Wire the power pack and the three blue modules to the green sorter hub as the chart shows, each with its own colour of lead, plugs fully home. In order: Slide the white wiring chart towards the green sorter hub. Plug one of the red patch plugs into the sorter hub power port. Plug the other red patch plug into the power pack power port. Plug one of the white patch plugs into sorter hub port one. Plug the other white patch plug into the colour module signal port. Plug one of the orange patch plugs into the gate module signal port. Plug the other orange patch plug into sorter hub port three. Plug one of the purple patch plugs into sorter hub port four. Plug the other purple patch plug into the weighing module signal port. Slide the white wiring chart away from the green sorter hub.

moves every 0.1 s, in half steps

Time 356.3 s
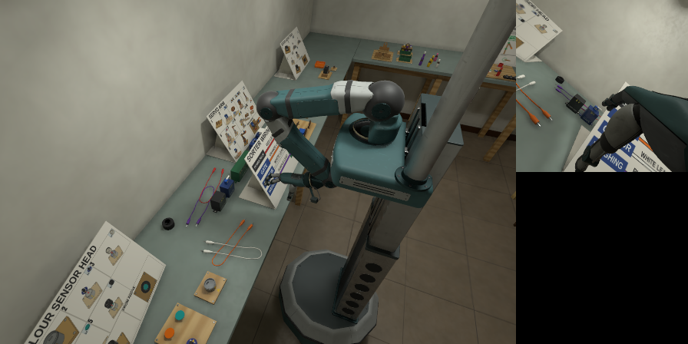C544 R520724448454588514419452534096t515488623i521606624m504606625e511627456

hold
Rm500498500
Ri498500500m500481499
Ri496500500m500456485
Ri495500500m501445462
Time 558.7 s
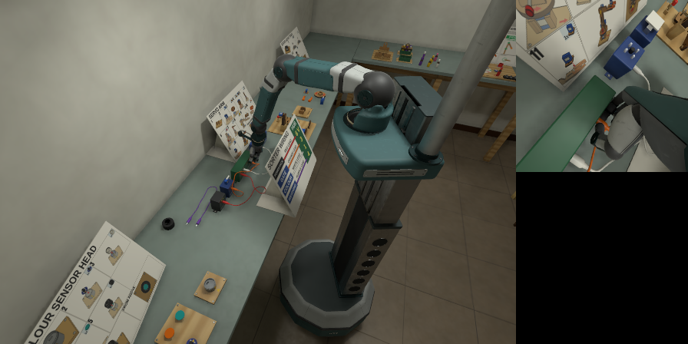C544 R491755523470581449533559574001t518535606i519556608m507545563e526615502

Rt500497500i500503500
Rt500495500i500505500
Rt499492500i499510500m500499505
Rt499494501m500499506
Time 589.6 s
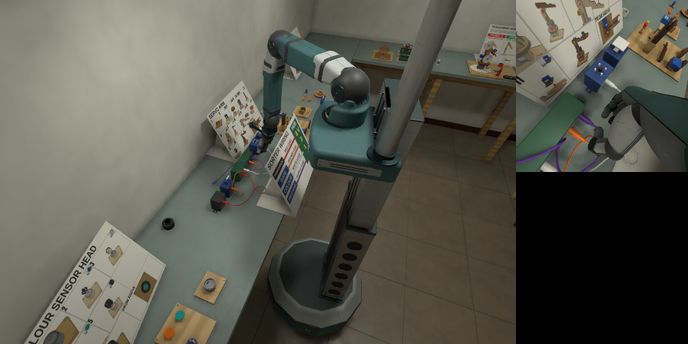C544 R501745531462584461530551580011t517528606i517566608m506544574e521599518

R490482490503492500500t500498500i500502500
R476464480507482503500
R450460467512464503500
R424468456517450503500
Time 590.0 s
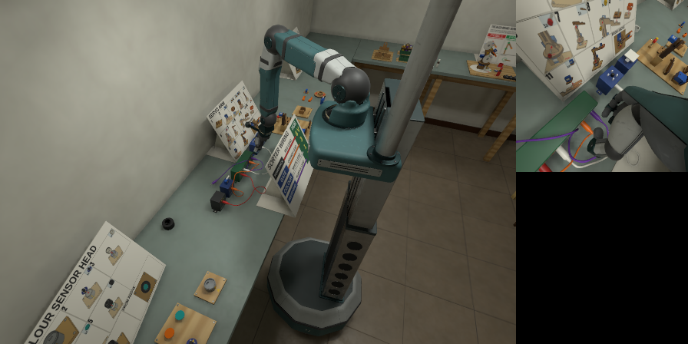C544 R494739526468586460513546588014t517527606i517567608m506544574e518594514

R402482452520440503500
R390496453521436505500
R386506451523436505500
R388514447523438505500
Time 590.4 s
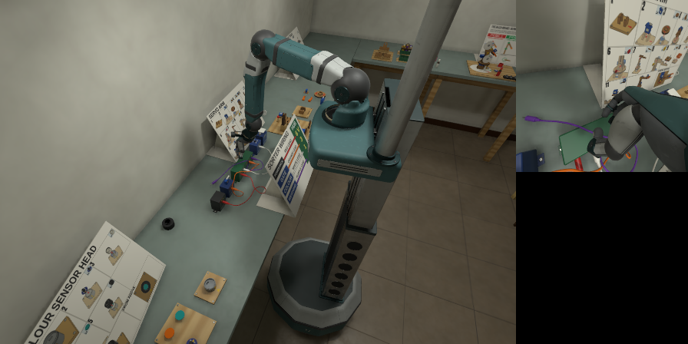C544 R472738516484592463470531590014t517526606i517568608m506544574e506594503

R394526445523440505500
R401540443525440504500
R413550444524444503500
R428554448521450502500
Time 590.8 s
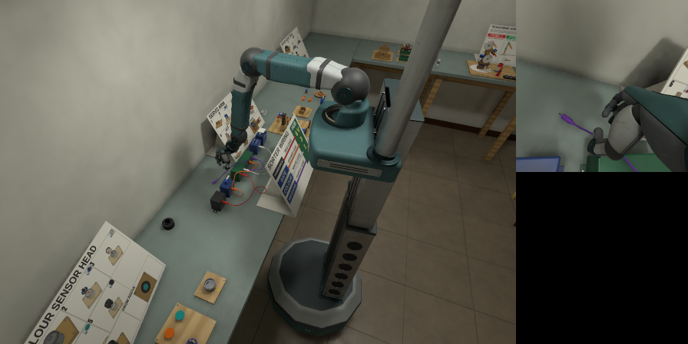C544 R453747506496597475434516573014t517526606i517568608m506544574e497605491

R448548458517464503500
R467534472511476502500
R485518486507488503500
hold
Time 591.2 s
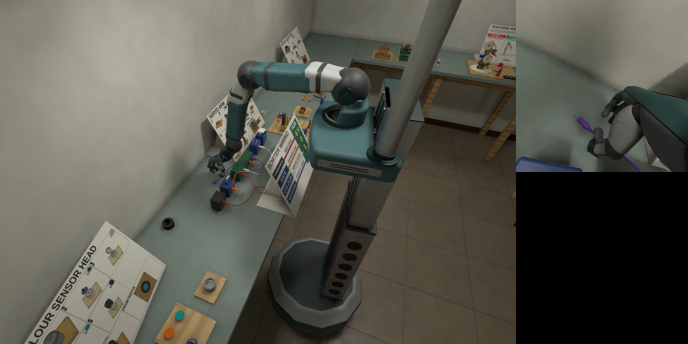C544 R448753501498598482423510563014t517526606i517568608m506544574e494614486

R499500498
hold
hold
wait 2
R493514490500496500500
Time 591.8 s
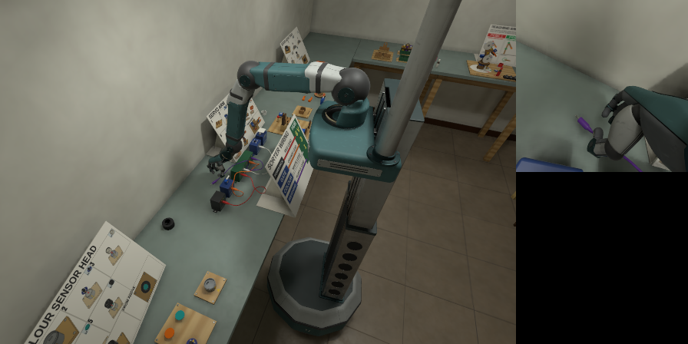C544 R448753501498598482423510563014t517526606i517568608m506544574e494614485

R486526480502492499500
R487536478500492497500
R487540482502494499500
R493536487500496500500
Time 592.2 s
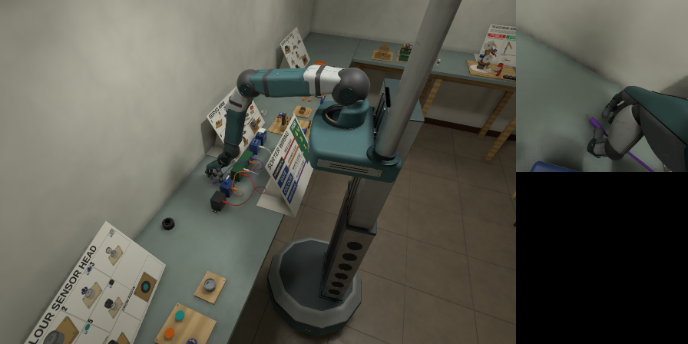C544 R445760497500598482420511559014t517526606i517568608m506544574e494622482

R498526494
R500514500
R500506500
hold
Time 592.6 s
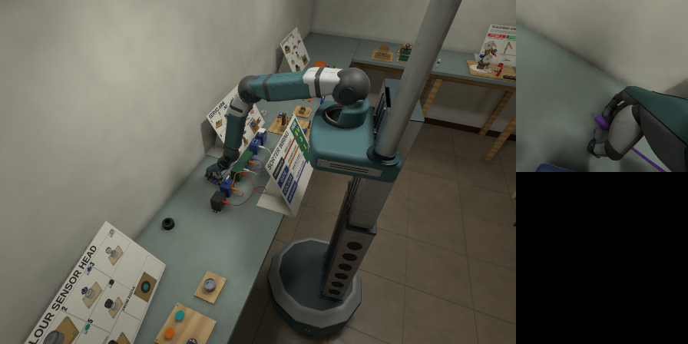C544 R444764497500598482419510558014t517526606i518567607m506544574e494625482

hold
Rt500505500i500496500
hold
Ri500496500
Ri500496501
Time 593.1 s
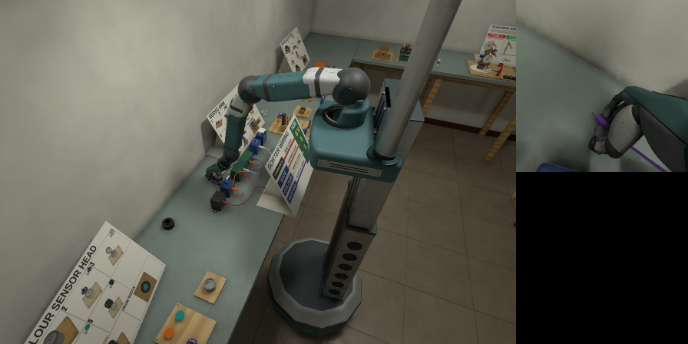C544 R444764497500598482419510558008t517531606i518564607m506544574e494626482

Rt500501500i500496501
Rt500498500i500496501
Rt500496500i501495500
Ri501495500
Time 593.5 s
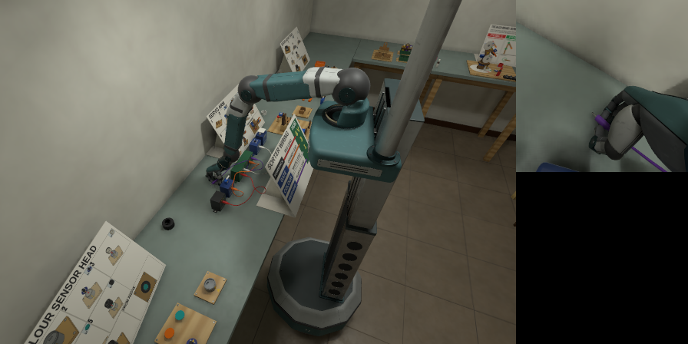C544 R445764497500598482419510558006t517530606i518559608m506544574e494626482

Rt500498500i500495500
R500500500i500496500
Ri500496500
Rt501504499i501497498
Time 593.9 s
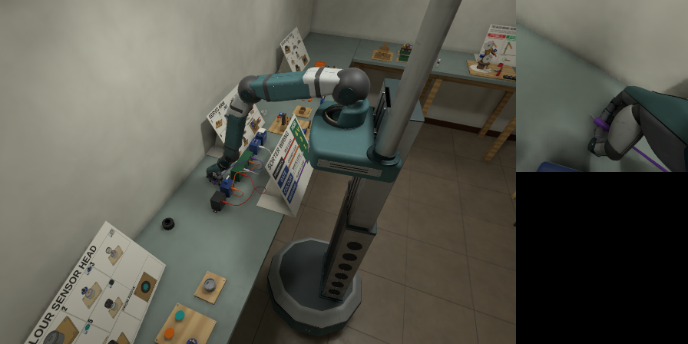C544 R445764497500598482419510558006t517528606i519554608m506544574e494626482

Rt501514495i502490493m500500497
Rt502521490i504484487
Rt502519490m500500497
Rt502516492i502486493m500500497
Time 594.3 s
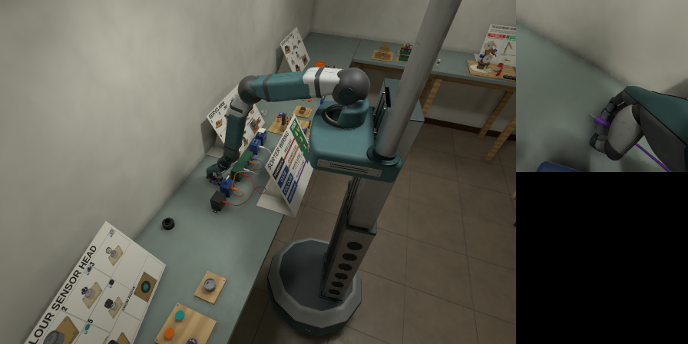C544 R445764497500598482419511558000t518533606i520551605m506544571e494626482

Rt501514492i502487494m500500497
Rm500500497
Rm500500497
hold
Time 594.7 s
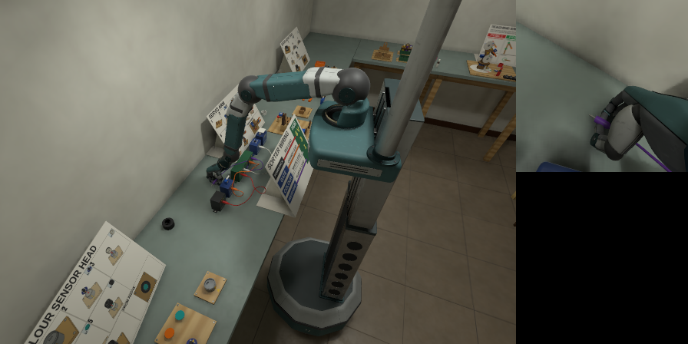C544 R445764497500598482419510558000t518534607i520552607m506545568e494626482

Rt501507496i501492496
Rt501500500i500499500m500500502
Rt501497500i500502499m500500502
Rt500495500i499503499
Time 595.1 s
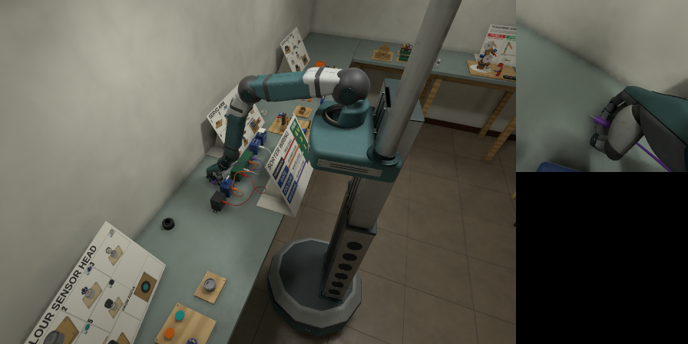C544 R445764497500598482419510558002t518532607i519554608m506545568e494625482

Rt499492500i499510499m500500502
Rt499493501i498511500m500499503
Rt500499499i499507500m500499504
Rt500504499i499503501m500499504
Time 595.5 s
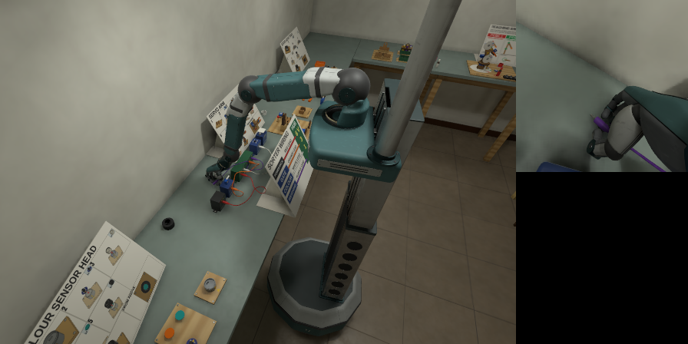C544 R445764497500598482419510558014t517525607i518564607m506544571e494626482

Rm500500502
Rm500500501
Rm500500501
R500500500t500501500
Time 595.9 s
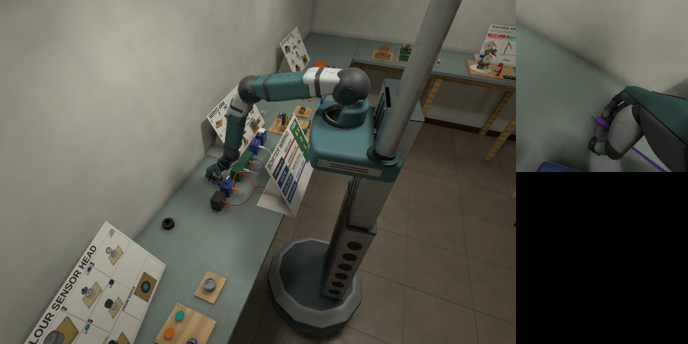C544 R445764497500598482419510558010t517529606i518564607m507544574e494625482

R500498500
hold
hold
hold
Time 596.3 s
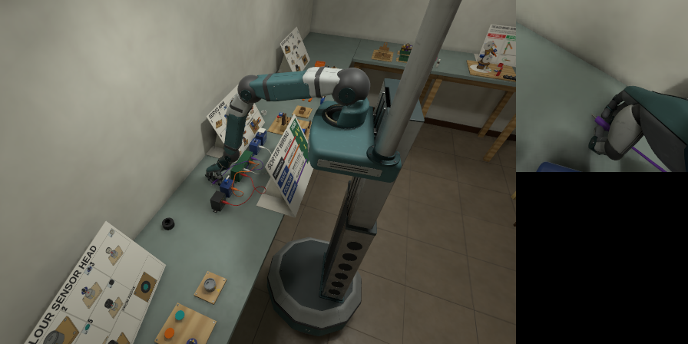C544 R445764497500598482419510558009t517530606i517565608m507544574e494625482

Ri500499500
hold
hold
R501502502502500503500
R501502502503500508500
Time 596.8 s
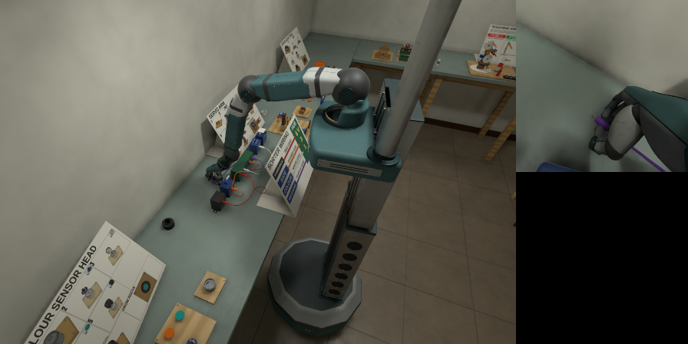C544 R445764497499599483419509558009t517530606i518564608m507544574e494625482

R503504500504502509500
R503504500504502509500
hold
R501502502
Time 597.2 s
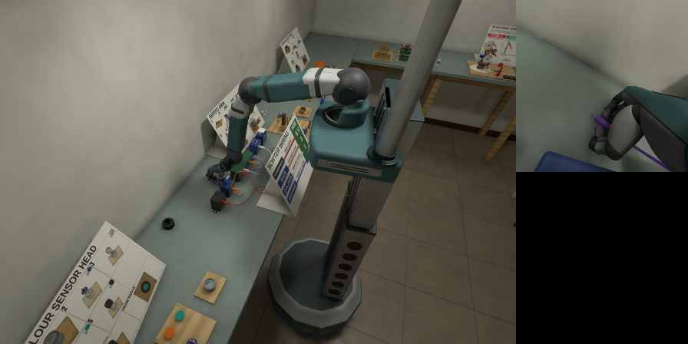C544 R445764497493599485419503559009t517530606i518564607m507544574e494627482

hold
hold
Ri500501501
Rt500505500i500496501
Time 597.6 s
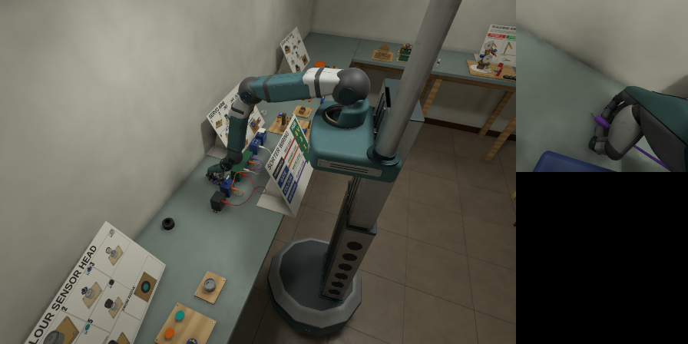C544 R445764497493599485419503559008t517530606i518564607m507544574e495627482

hold
Ri500495500
Rt500498500i501495500
Rt501502498i501496498
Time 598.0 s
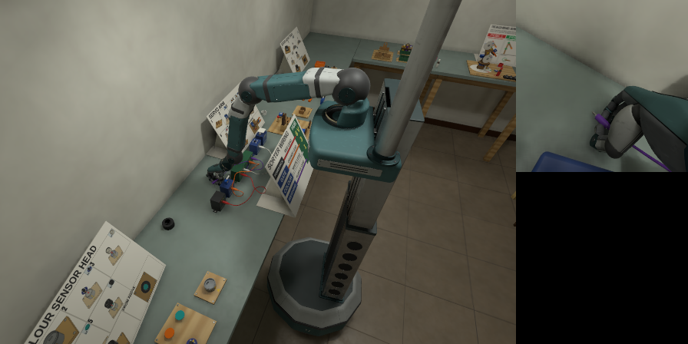C544 R445764497493599485419503559003t517533607i518559608m507544574e495627482

Rt501511494i502490494m500500497
Rt502520488i503485489
Ri503485490m500500497
Rt501516492i502488495m500500497
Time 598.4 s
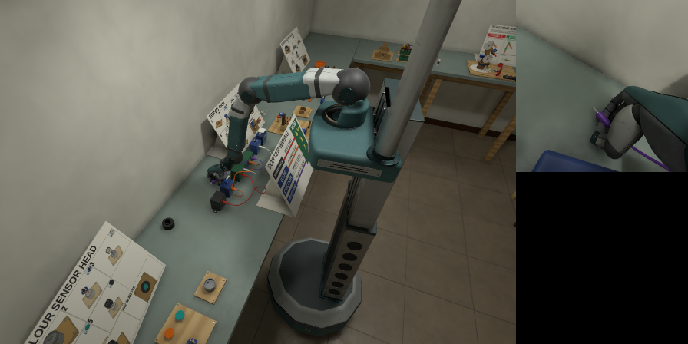C544 R445764497493599485419504559000t519540603i520551603m506544571e495627482

Rt501511495m500500497
Rt501513494i502489495m500500497
Rt499500502i499500503m500499505
Rt499502502
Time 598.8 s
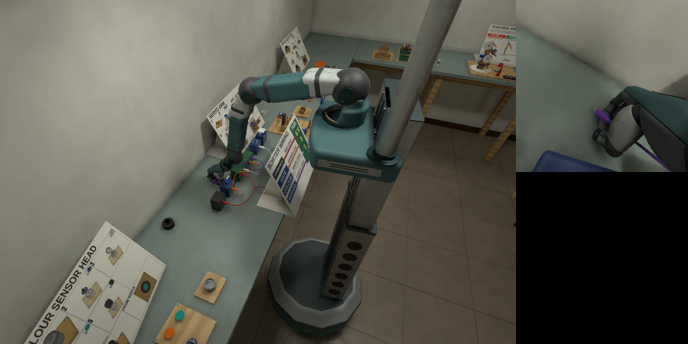C544 R445764497493599485419503559000t518541605i520551606m507544569e495627482

Rm500500502
Rt500499501i500503501m500500502
Rt500492501i499509500
Rt500487501i499513500
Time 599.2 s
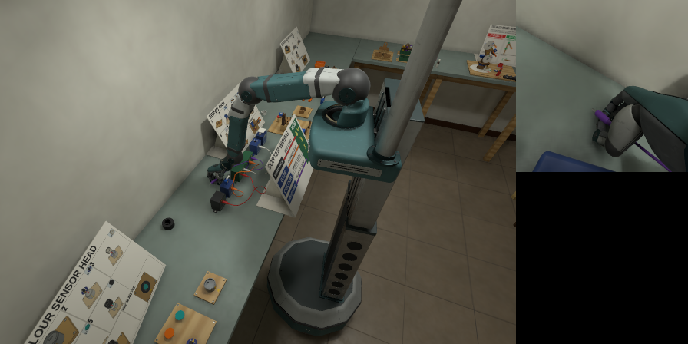C544 R445764497493599485419503559000t518539606i519555608m507543574e495627482

Rt499487500i498512500
Rt499489500i498509500
Rt500493500i499506500
Rt500499500i499505500
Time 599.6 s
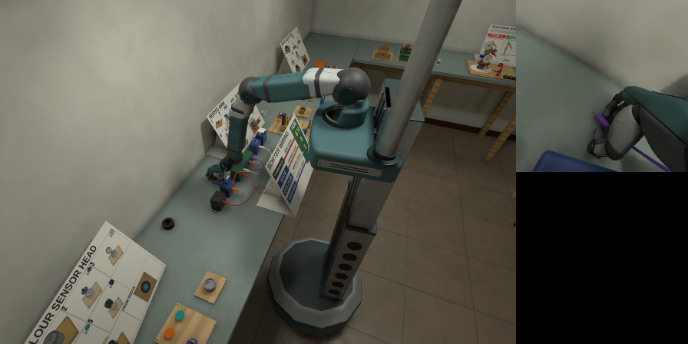C544 R445764497493599485419503559015t517525607i517567607m507543574e495627482

Rt500502500
Rt500502499i500501500
Rt500507497i501492498m500500498
Rt501513495i502486495m500500497
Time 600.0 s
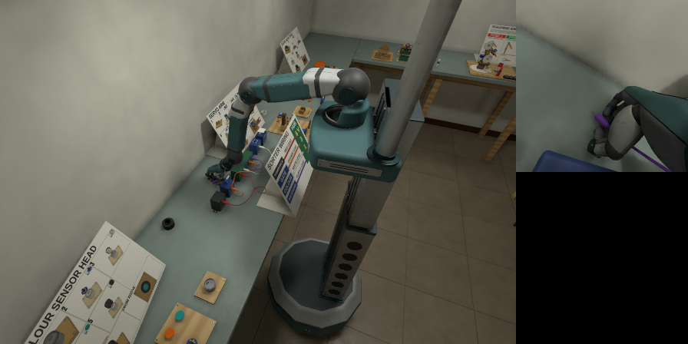C544 R445764497493599485419503559013t517528606i517568606m507543574e495627482

Rt502515494i503485494m500500497
Rt500495502i499504503m499500502
Rt499491503i498510505m499500503
R500498500t499490503i498511505m500500503
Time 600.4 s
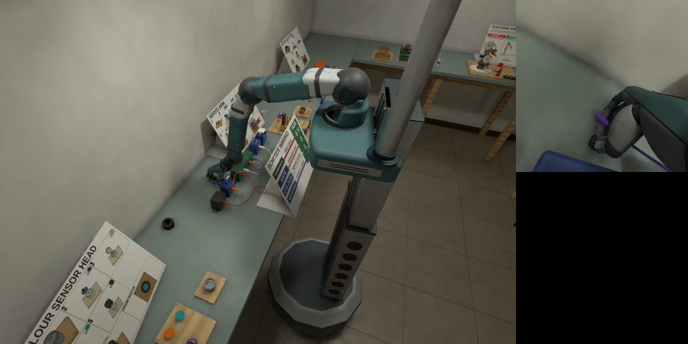C544 R445764497493599485419503559009t518530605i518564607m506543574e495627482

R500496500t500496502i499505502
Rt500500501
Rt500502500
Ri500499499m500500499
hold
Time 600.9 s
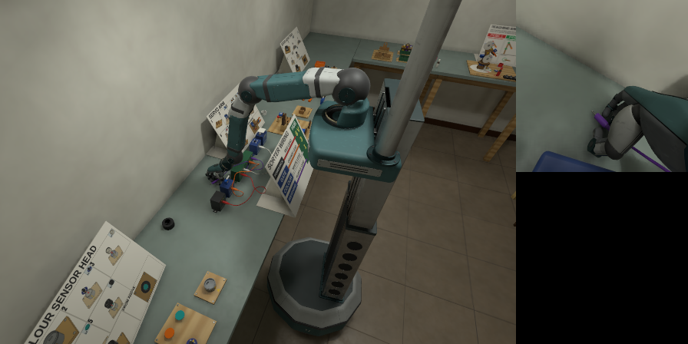C544 R445764497493599485419503559014t517527607i517568608m506543574e494626482

Ri500499500
Ri500499500
hold
hold
R499498498498502501500
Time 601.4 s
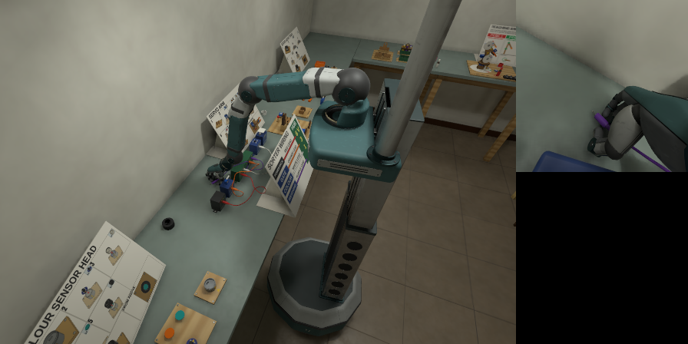C544 R445764497493599485419503559013t517527607i517567608m506543574e494626482

R498498497
R498496497498504501500
R496496498498504501500
R497498500498502501500
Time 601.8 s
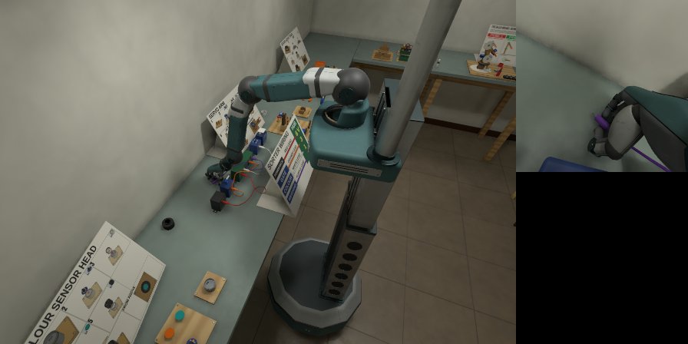C544 R444763496492598484421504561013t517527607i517567608m506543574e494626482

hold
hold
Rt500504500i500495500
hold
Rt500504500i500495500
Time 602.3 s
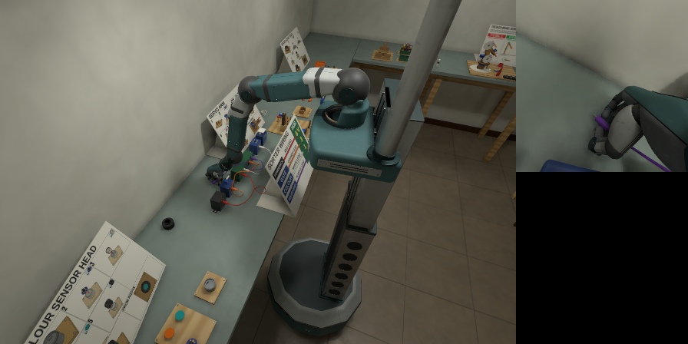C544 R444763496492598483421504561009t517530607i518564608m506543574e494626482

Ri500495500
Rt500502500i501495500
Rt500498500i501495500
Rt500498499i500499499
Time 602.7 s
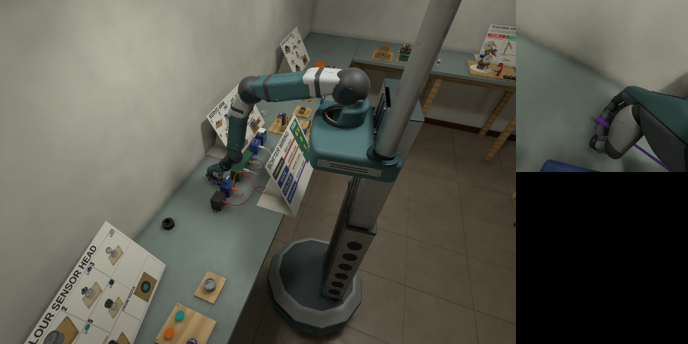C544 R444763496492598483421504561004t517532607i518558608m506543574e494626482

Rt501508496i501493496m500500499
Rt502518491i503485490m500500497
Rt503523488i504481487m500500497
Rt503520488m500500497
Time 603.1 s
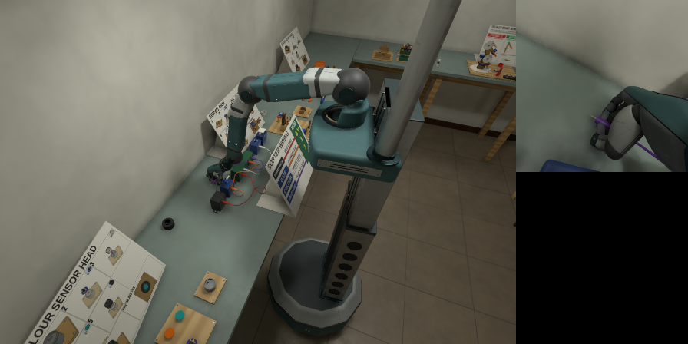C544 R444763496492598483421504561000t517535605i519555606m506544571e494626482

Rt503520488i504481487m500500497
Rt503520489m500500497
Rt503519489m500500497
Rm500500497
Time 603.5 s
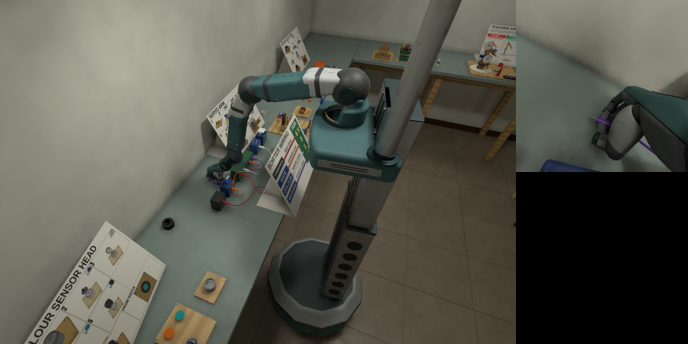C544 R444763496492598483421504561000t517536605i519556607m507544567e494626482

hold
Rm500500497
hold
hold
Rm500501499
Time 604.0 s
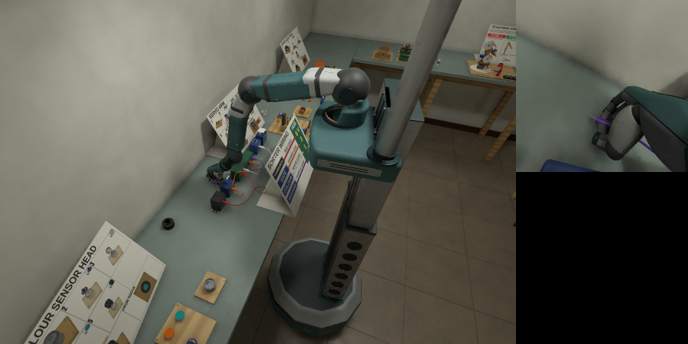C544 R444763496492598483421504561000t517536605i519556607m507544563e494626482

hold
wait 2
R500500500502496499500
R498502501503494498500
R497502502504492499500
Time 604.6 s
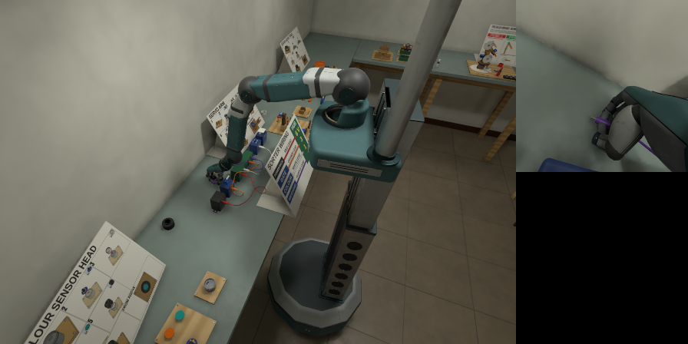C544 R444763497493599485419503559000t517536605i519556607m507545563e494626482

R498502501504492499500
R498500501504492499500
R497500502506492498500
R497502502504492499500
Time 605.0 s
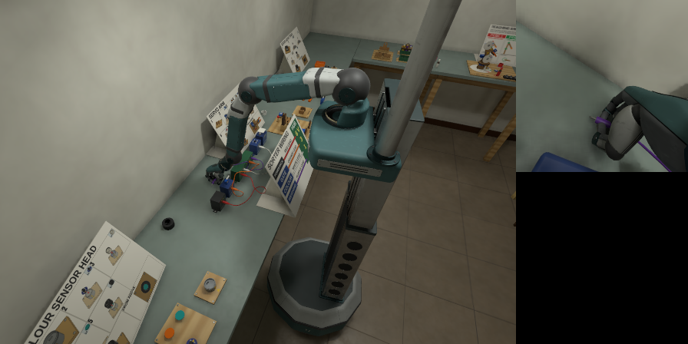C544 R444764497495599489416502554000t517536605i519556607m507545563e494626481

R497502502504494499500
R497502502504492499500
R500502503506492498500
R500502503506492498500
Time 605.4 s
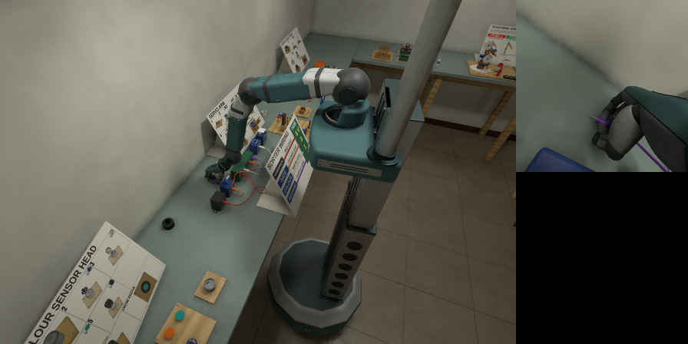C544 R443764498496600492413500550000t516536605i519556607m507545563e494627481

R500502503504494499500
R498502501
Rt505518489i505480485
hold
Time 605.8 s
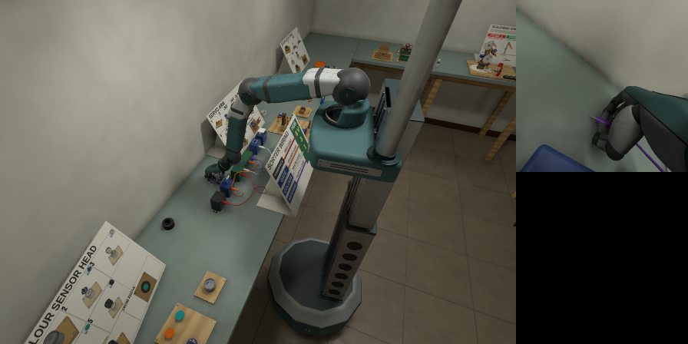C544 R443764498496600494412500548000t517536605i519556607m507545563e494627481

hold
hold
hold
hold
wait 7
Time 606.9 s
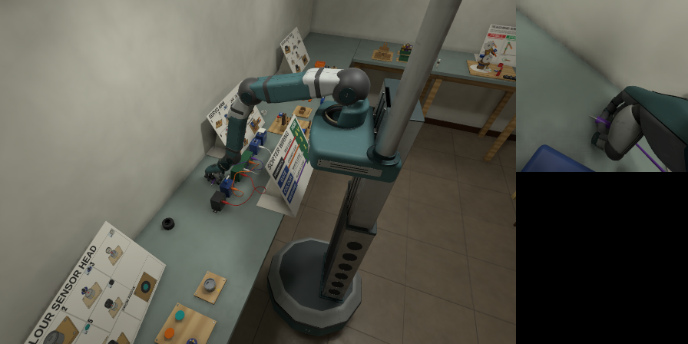C544 R443764498496600494412500548000t517536604i519555607m507545563e494627481

hold
hold
hold
hold
hold
hold
Rt504519490
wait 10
R498500501506492498500
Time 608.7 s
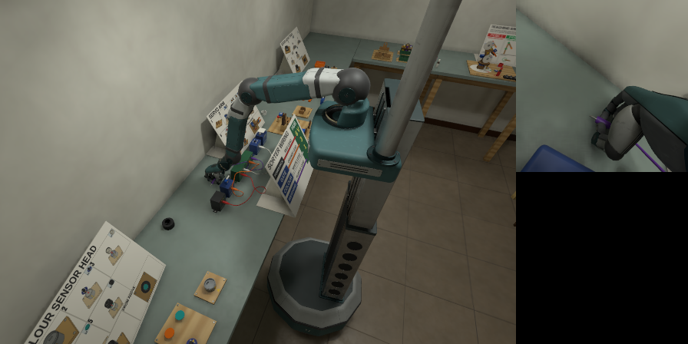C544 R443764498496600494412500548000t517536605i519555607m507545563e494627481

R494500502509486496500
R494500502512484496500
R494500502512484496500
R492500503512484496500
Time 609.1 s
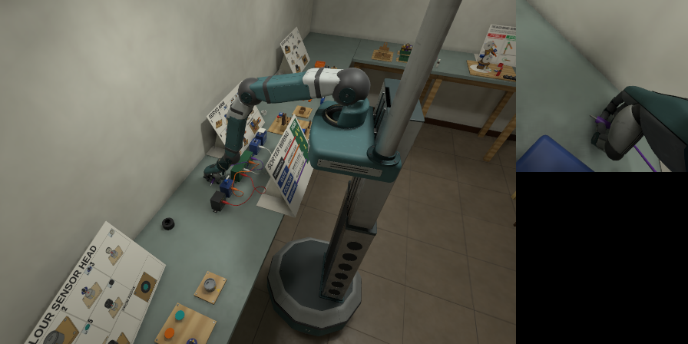C544 R442764498499600501407499538000t517536605i519555607m507545563e494627481

R491500501512484496500
R493502500512484496500
R494502502512484496500
R495502503511484495500
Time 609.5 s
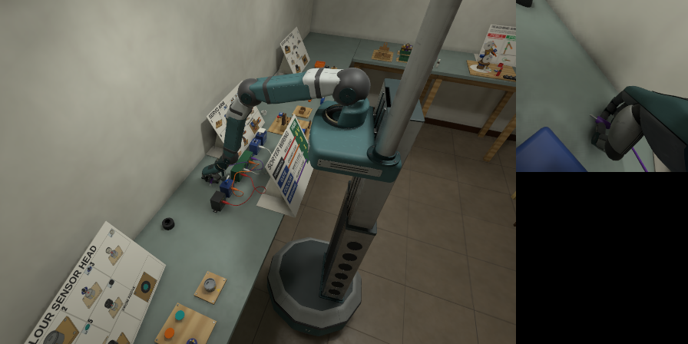C544 R440764499501600509404499526000t517536605i519555607m507545563e494627480

R494502502511484495500
R494502502512484496500
R495502503510486497500t505518491
R498502504506490498500
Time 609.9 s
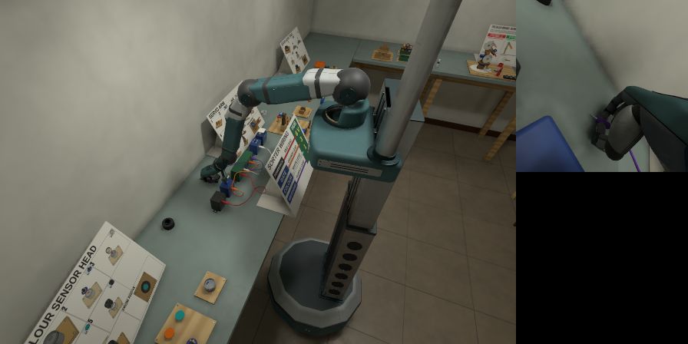C544 R439763499502598517401500515000t518536605i519555607m507545563e494628479

hold
hold
R501504502500500500500
hold
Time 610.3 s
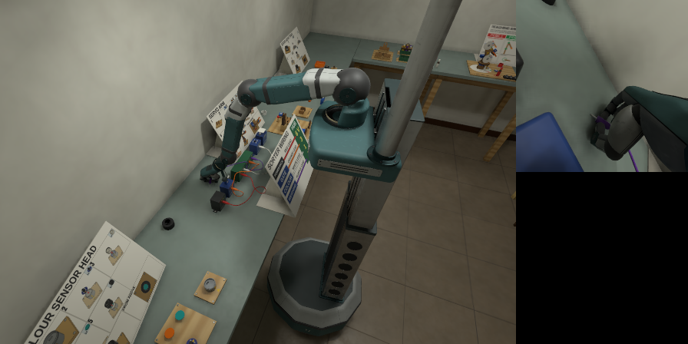C544 R439763499502598519401500513000t518535605i519555606m507545563e494628479

hold
hold
hold
hold
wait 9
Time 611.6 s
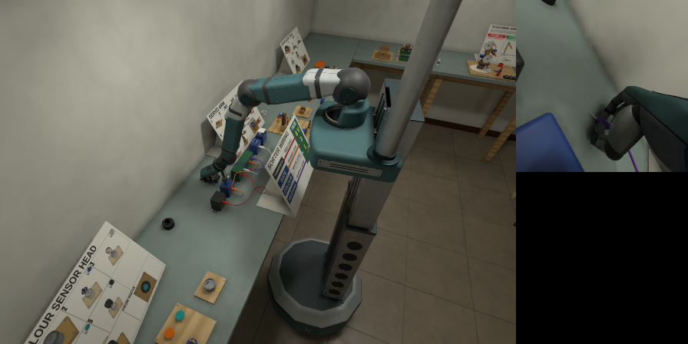C544 R439763499502598518401500513000t518535605i519555606m507545563e494628479

hold
hold
hold
hold
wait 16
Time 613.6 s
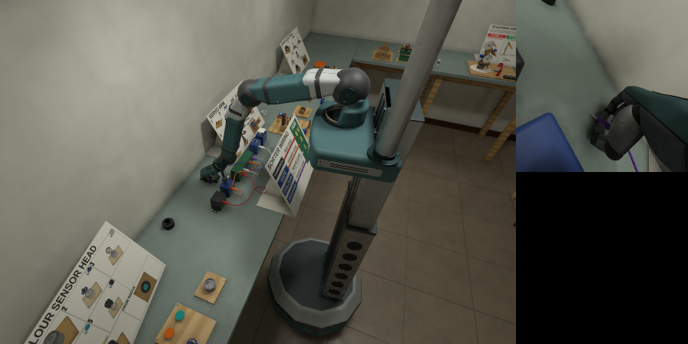C544 R439763499502598518401500513000t518535605i519555606m507545563e494628479

hold
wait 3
R502480503
R502456503499502498500
R509434509493512500500t503520490
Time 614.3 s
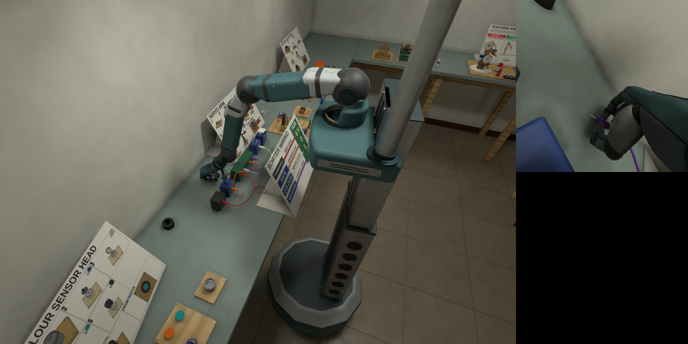C544 R439759499503598518401500514000t519535605i519555606m507545563e493623479

R518422512486522500500
R527418517477534499500
R532418521472542498500
R535418522470548496500
